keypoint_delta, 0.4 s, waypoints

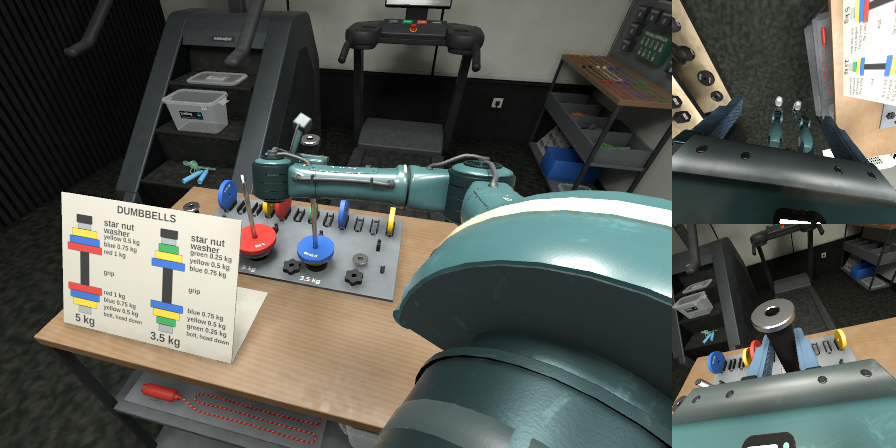R -52 337 635, 22 33 92, 97 1 -23, 28. L -508 161 120, 0 100 0, 66 0 75, 110. Base. Head -49 39. Camera 658, 0 63 78, 100 0 0

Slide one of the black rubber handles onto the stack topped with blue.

R500619500526501494472501507 L500500500 B500500500
